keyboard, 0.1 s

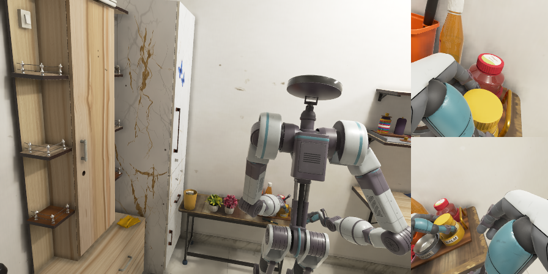R 805 988 1669, -66 57 49, 60 -1 80, 73, tips 21 11 153, 29 105 155, 6 104 154. L 718 1046 1910, 64 71 29, 38 4 -93, 60, tips 23 -15 153, 30 -93 155, 6 -98 155. Base. Camera 1629, 2 26 97, 100 -8 0

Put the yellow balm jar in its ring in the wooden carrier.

R> r3 s1 L> x15 thumb -1 5 1 index 0 -3 1 middle 0 -2 0
